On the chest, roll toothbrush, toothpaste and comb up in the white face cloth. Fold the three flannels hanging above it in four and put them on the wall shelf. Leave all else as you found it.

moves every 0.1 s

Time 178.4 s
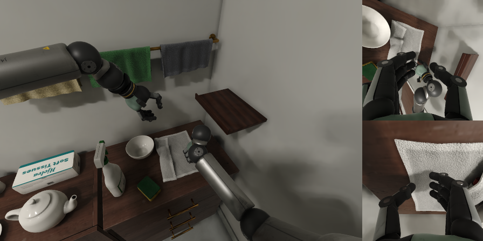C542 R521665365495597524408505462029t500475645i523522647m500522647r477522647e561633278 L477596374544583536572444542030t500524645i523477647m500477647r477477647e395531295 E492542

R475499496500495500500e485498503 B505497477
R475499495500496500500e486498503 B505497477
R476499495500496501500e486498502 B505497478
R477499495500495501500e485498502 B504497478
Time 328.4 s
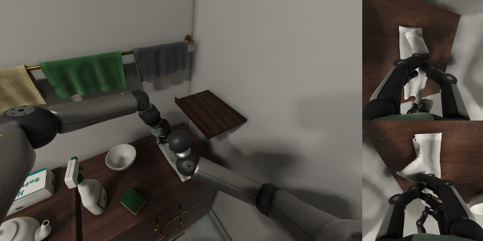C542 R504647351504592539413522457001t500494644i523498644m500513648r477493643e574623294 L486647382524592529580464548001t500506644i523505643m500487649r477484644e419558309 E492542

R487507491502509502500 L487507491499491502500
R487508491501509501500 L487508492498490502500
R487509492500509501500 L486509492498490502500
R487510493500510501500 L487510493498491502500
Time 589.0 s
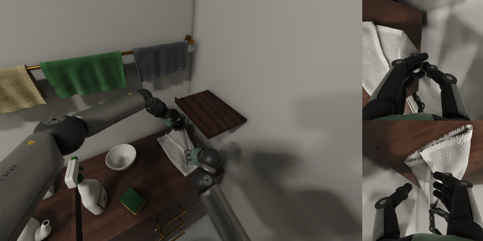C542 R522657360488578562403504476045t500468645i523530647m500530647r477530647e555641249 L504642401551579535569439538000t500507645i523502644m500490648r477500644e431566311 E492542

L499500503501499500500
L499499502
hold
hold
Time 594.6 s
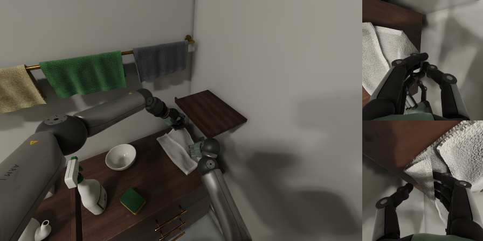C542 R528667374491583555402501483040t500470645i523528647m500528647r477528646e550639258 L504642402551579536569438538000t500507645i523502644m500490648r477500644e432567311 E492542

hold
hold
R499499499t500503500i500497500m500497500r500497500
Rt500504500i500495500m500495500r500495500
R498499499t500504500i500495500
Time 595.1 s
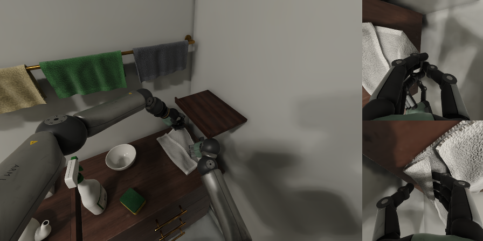C542 R528667374491583555401501483035t500473645i523525647m500525647r477525646e550639258 L504642402551579536569438538000t500507645i523502644m500490648r477500644e432567311 E492542

R498499499t500504500i500495500m500495500r500495500
R498499499t500504500i500495500m500495500r500495500
Rt500504500i500495500m500495500r500495500
R499499499t500504500i500495500m500495500r500495500
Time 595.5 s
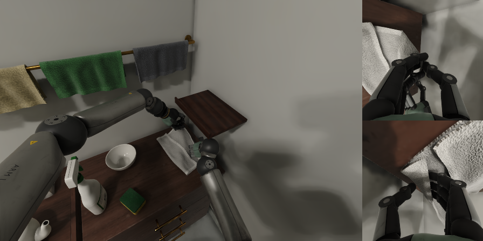C542 R527667374491583555402501483025t500477644i523519647m500519647r477520646e550639258 L504642402551579536569438538000t500507645i523502644m500490648r477500644e432567311 E492542

R498499499t500504500i500495500m500495500r500495500
Rt500504500i500495500m500495500r500495500e493499501
R499499499t500504500i500495500m500495500r500495500
R498499498t500504500i500495500m500495500r500495500
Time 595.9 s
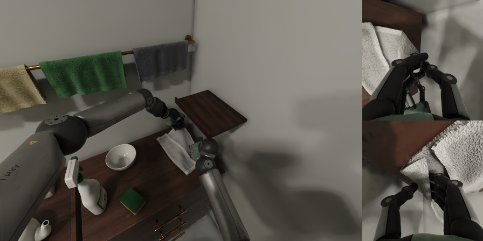C542 R526667374491583555402501483015t500481644i523513647m500514647r477514646e549639258 L504642402551579536569438538000t500507645i523502644m500490648r477500644e432567311 E492542

R498499498t500504500i500495500m500495500r500495500
R498499499t500504500i500495500m500495500r500495500
Rt500504500i500495500m500495500r500495500
R499499499t500504500i500495500m500495500r500495500
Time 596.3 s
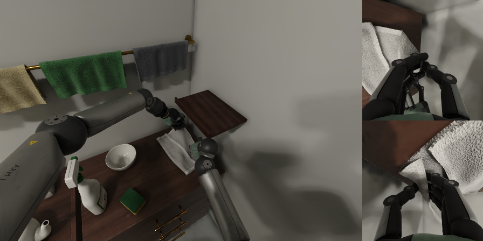C542 R526667374491583555402501483005t500485645i523508647m500508647r477508647e549639258 L504642402551579536569438538000t500507645i523502644m500490648r477500644e432567311 E492542

Rt500504501i500495500m500495500r500495500
Rt500504501i500494500m500495500r500495500
Rt500505500i500494500m500494500r500495500
Rt500507499m500493499r500495500
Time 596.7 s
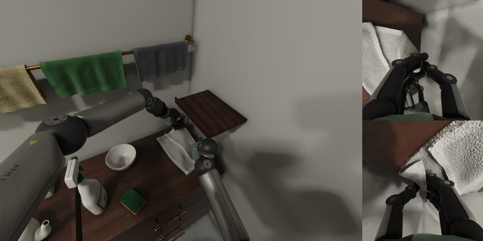C542 R526667374491583555402501483002t500487646i523501647m500506649r477503647e549639258 L504642402551579536569438538000t500507645i523502644m500490648r477500644e432567311 E492542

Rt500504498i500499499m500496498r500499499
Rt500508497i500497499m500493497r500497499
Rt500512495i500496498m500491496r500496498
Rt500514494i500495498m500489496r500495498
hold
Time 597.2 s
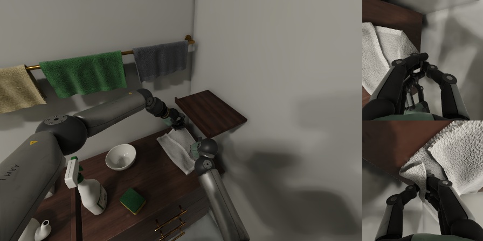C542 R526667374491583555402501483001t500488646i523497645m500507648r477500646e549639258 L504642402551579536569438538000t500507645i523502644m500490648r477500644e432567311 E492542

hold
hold
hold
R500497498503500501500 L499499499501499500500
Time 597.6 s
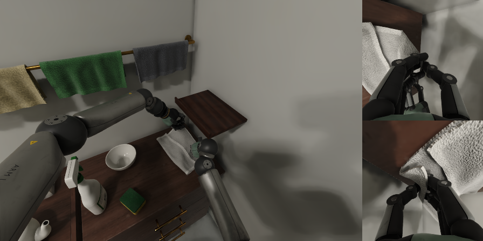C542 R526667374491583556402501483001t500489646i523496645m500507649r477499646e549639258 L504642402551578536569438538000t500507645i523502644m500490648r477500644e432567311 E492542

R501494496505500501500 L498498499
R500491494506500501500 L496497499501498501500
R499489494508499501500 L495497500501497501500
R499488494508499501500 L494497499501497501500
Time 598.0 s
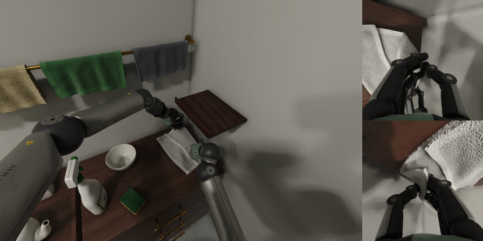C542 R525663372489576564402501482001t500489646i523495645m500507649r477499646e547639251 L502641402549579539568438540000t500507645i523502644m500490648r477500644e430566311 E492542

R498488494507499501500 L493496498501497502500
R498488494506499500500 L492495498500497502500
R497487494506499500500e507501492 L492495498499497503500
R497487495505499500500e510502493 L493496497499498503500
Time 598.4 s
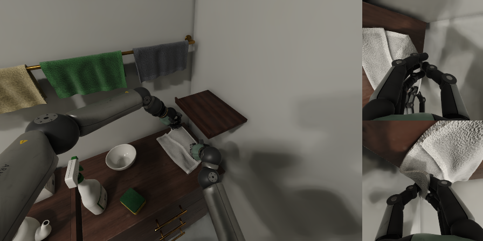C542 R524658371488570570402503481001t500489646i523495645m500508649r477500646e548640246 L499640402544580540569441543000t500506645i523502644m500489648r477500644e428565311 E492542

R497488495505498501500e509501495 L494496496500498503500
R496488494504498501500e505501494 L492496497500498503500
R495488494504499500500e502500496 L492496496499498503500
R494488495504499500500 L493496496499498503500
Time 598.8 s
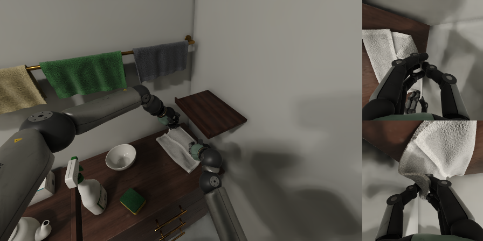C542 R522653369486566574402503478001t500489646i523495645m500508649r477500646e551641243 L496639401539583540570445545000t500506645i523502644m500489648r477500644e426563311 E492542

R494489495503498500500 L493496496499498503500
R494489494501498500500 L493497496499498503500
R493489494500498500500 L493497496499499503500
R493489494501497500500 L492497496499499503500
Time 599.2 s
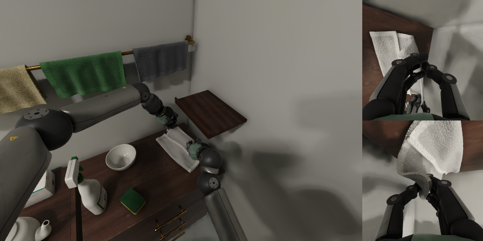C542 R519648367483564575403504475001t500489646i523495645m500508649r477500646e552641243 L493638399535585540571449548000t500506645i523502644m500489648r477500644e426561311 E492542

R493490494500497500500 L493497496499498503500
R492491493500497500500 L493497496499499503500
R492491494 L493497496499499503500
R491492493500497500500 L494497496
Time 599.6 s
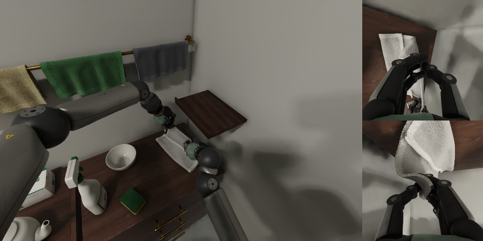C542 R516645365481564574404504472001t500489646i523495645m500508649r477501646e553641244 L490637398531587539572452550000t500506645i523502644m500489648r477500644e425559311 E492542

R491492494500497500500 L495498496500499502500
R492493495500498501500 L496499497500500502500
R495495496500498501500 L497499498499500502500
R498497497 L499498498
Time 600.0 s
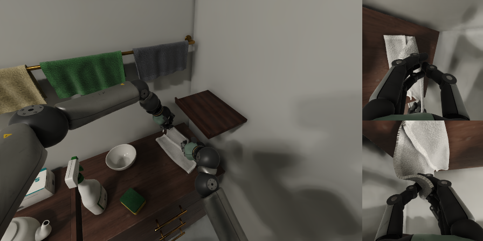C542 R512643363477564573406503467001t500489645i523495645m500508649r477500646e553641244 L488637397528588538573455551000t500506645i523502644m500489648r477500644e425559310 E492542

hold
hold
hold
hold
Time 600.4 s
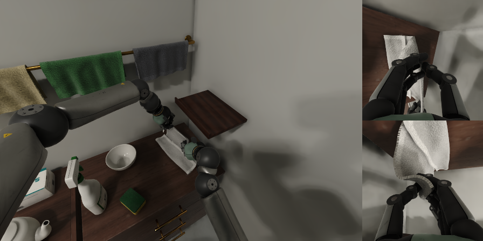C542 R512643363477564573406503467001t500489645i523495645m500508649r477500646e553641244 L488637397528588538573455551000t500506645i523502644m500489648r477500644e425558311 E492542

hold
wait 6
R499497498 L498498498
R497495497500498499500 L496497497
R495493497499497499500 L494495497500500501500
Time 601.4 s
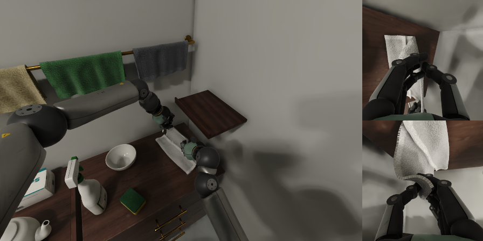C542 R512642363476565573406504466001t500489645i523495645m500508649r477500646e554641245 L487636397528588538573455551000t500506645i523502644m500489648r477500644e424558310 E492542

R494493496498496499500 L492494496499500502500
R493494495498496499500 L491495495498500502500
R491495494498496499500 L491497494499500502500
R490496494498496499500 L491498494499500503500
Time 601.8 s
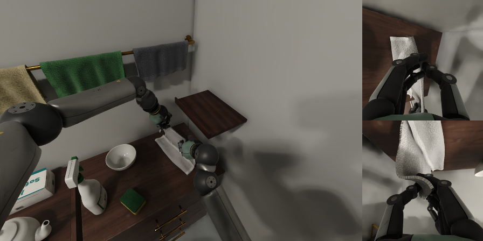C542 R508640361473567569408504461001t500490645i523495645m500508649r477500646e555641248 L484635395525589537575458551000t500506645i523502644m500489648r477500644e422556310 E492542

R490497495498496499500 L491498494499499503500
R491498495498497499500 L491498494499499503500
R492498495498498500500 L491499494499500503500
R493499496498498500500 L494499495499500503500
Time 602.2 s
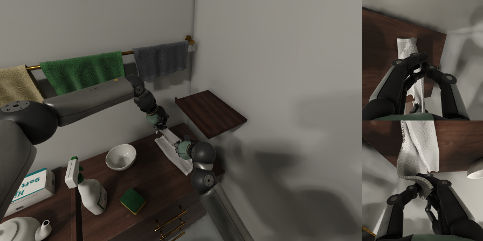C542 R504639359471570566410504456001t500490645i523495645m500508649r477500646e556641252 L480634393521591535576462553000t500506645i523502644m500489648r477500644e420555309 E492542

R494499496 L495499496
R497499497500499500500
hold
L501499498500500501500
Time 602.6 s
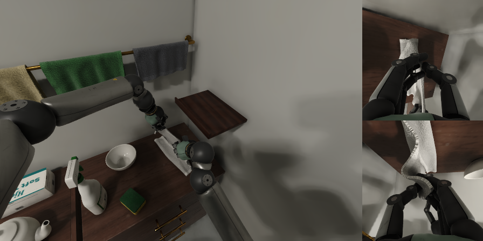C542 R503639358470570564411503455001t500490645i523495645m500508649r477499646e556640252 L478634392520592535577463553000t500506645i523502644m500489648r477500644e420554309 E492542

hold
hold
hold
hold
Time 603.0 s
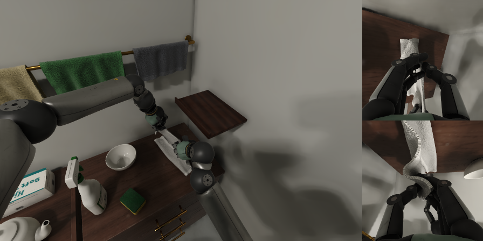C542 R503639358470570564411503455001t500490645i523495645m500508649r477499646e555640252 L478634392519592535577464553000t500506645i523502644m500489648r477500644e420554309 E492542

hold
L500499499
hold
hold
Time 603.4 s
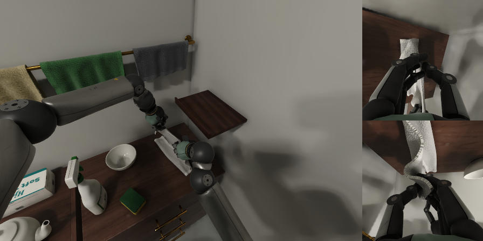C542 R503639358470570564411503455001t500490645i523495645m500508649r477499646e555640252 L478634392519592535577464553000t500506645i523502644m500489648r477500644e420554309 E492542

hold
hold
hold
R498499498499500499500 L497500497
R495500496498499499500 L494501495499500501500
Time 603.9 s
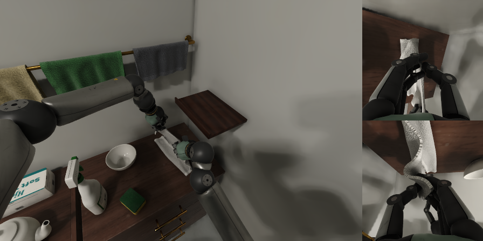C542 R502640358470571564411503455001t500490645i523495645m500508649r477499646e557640253 L478635392519592535577464553000t500506645i523502644m500489648r477500644e420554309 E492542

R492500494498498499500 L492502493499500502500
R491502492497498498500 L490502491499500503500
R490502492496498498500 L488503490499499503500
R490503493496498498500 L489504491499499503500
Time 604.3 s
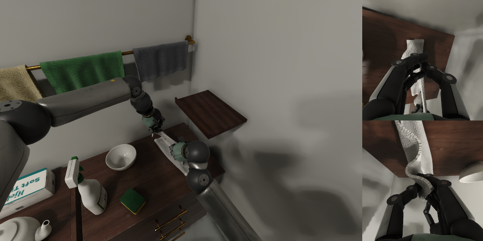C542 R499641356471574560412504453001t500490645i523495645m500508649r477499645e561640259 L474636389516593533578467554000t500506645i523502644m500489648r477500644e417554308 E492542

R489504493496498498500 L489506491499500503500
R490505492495498497500 L489506491498500503500
R490504492495498497500 L489507491498500503500
R491505493495498498500 L490507492498500503500
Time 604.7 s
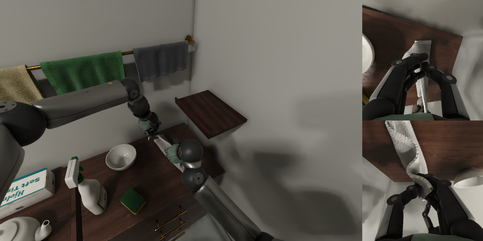C542 R494643353472580554414504450001t500490645i523495645m500508649r477498645e563638265 L469639385511594531579473555000t500506645i523502644m500489648r477500644e415554308 E492542

R491507493495498498500 L490508491498500503500
R491507493495498497500 L491508491498500503500
R491506493495498497500 L492509492498500503500
R492507494495498497500e493497509 L492510493498500503500
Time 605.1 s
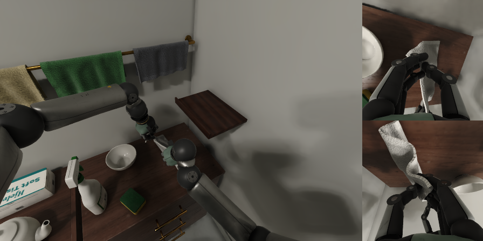C542 R491646350474584547415504447000t500490645i523495645m500508649r477498645e561637268 L465643382508596528580477555000t500506645i523502644m500489648r477500644e414555307 E492542

R493509494495498497500e493498508 L492510493498500503500
R493509494496498497500 L493510494499500503500
R493509494496499497500 L494511494499500503500
R494509495495499497500 L495512494498500503500
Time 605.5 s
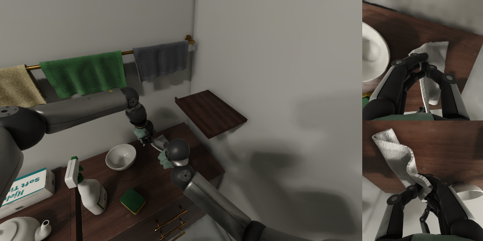C542 R487651348478589540417504445000t500490645i523495645m500508649r477498645e559636271 L461648380503597526581483556000t500506645i523502644m500489648r477500644e414557307 E492542

R495510495495499497500 L496513496498500502500
R495511496495500497500 L497514496498500502500
R495511496495500497500 L498514496498500502500
R495511496496499497500 L498513497
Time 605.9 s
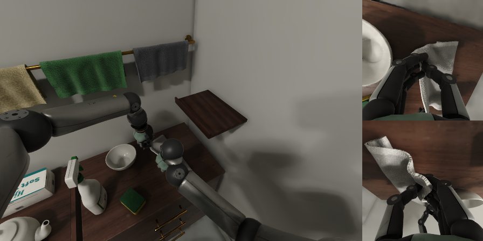C542 R485656346482593532417503444000t500490645i523495645m500508649r477498645e555635272 L459655378500597522582487556000t500506645i523502644m500489648r477500644e416560308 E492542

R497511497496499497500 L499514498499500501500
R498512497496500498500 L499514498498500501500
R499512498496500498500 L501514498
R500512499497500497500 L501513499499500501500
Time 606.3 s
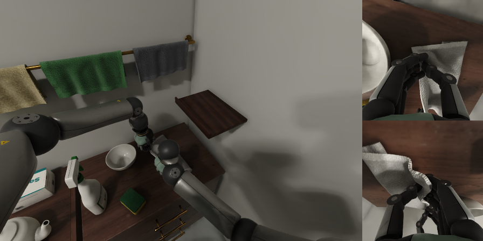C542 R484662345485595526418503443000t500490645i523495645m500508649r477498645e552635272 L459662378499598520582490557000t500506644i523502644m500489648r477500644e418564308 E492542

R500512500497500498500 L501514500
R501511500497500498500 L502513500499500500500
R502509499498500498500 L501510500
R502505500499500499500 L501507499
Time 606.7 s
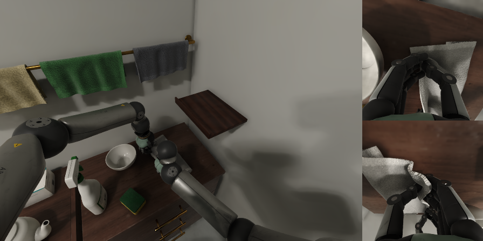C542 R484667345489597523418504443000t500490645i523495645m500508649r477498645e550635272 L459668378498598518582491557000t500506644i523502644m500489648r477500644e422567309 E492542

R501503500
L501500499500500500500
hold
hold
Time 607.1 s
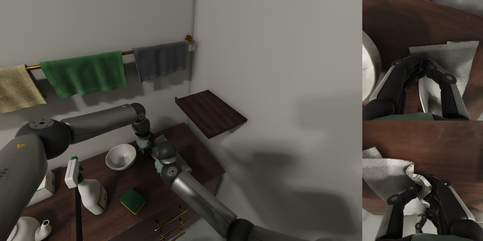C542 R484668345489597522418503443000t500490645i523495645m500508649r477498645e550635272 L459669378498598518582491557000t500506644i523502644m500489648r477500644e422568309 E492542

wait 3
R501499499
hold
R501499499
hold
hold
Rt500508496i500502500m500490495r500502500 Lt500493496i500498500m500509496r500498500
Rt500498498i500513502m500501497r500512502 Lt500501499i500491502m500503498r500491502
Rt500487500i500523503m500513498r500520502 Lt500510500i500483502m500496498r500484502
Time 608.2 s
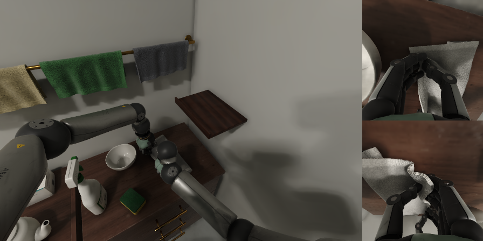C542 R484668345489597522418503443002t500490644i523502645m500510648r477504646e550635272 L459669378498598518582491557001t500507644i523497645m500488648r477496645e422568309 E492542

Rt500483501i500526502m500514498r500523502 Lt500513501i500482502m500494499r500484502
Rt500484501i500519501m500515499r500518501 Lt500514501m500493499
Rt500491500i500511500r500511500 Lt500508501
Rm500504500 Lt500503500m500498500
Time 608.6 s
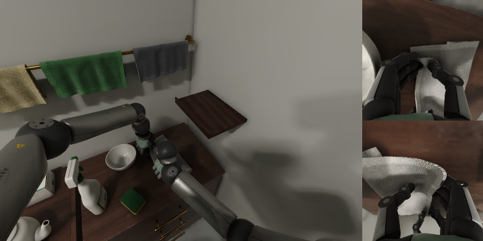C542 R484668345489597522418504443033t500474645i523524647m500525646r477524647e550635272 L459669378498598518582491557020t500520645i523482647m500482647r477483647e422568309 E492542

hold
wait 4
L501499499
R499500498 L502498500
R497500497 L502496500
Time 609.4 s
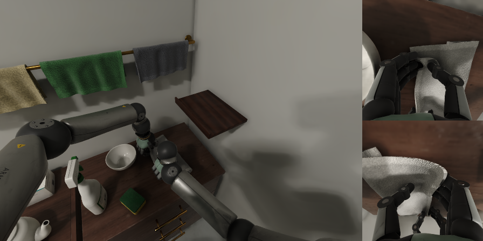C542 R484668345489597522418504443035t500473645i523525647m500525647r477525647e550635272 L460669378498598518582491557020t500519645i523482647m500482647r477482647e423568309 E492542

R494499496 L502493499
R494496496 L502491498
R495493497 L502490498
R496491498 L503490498
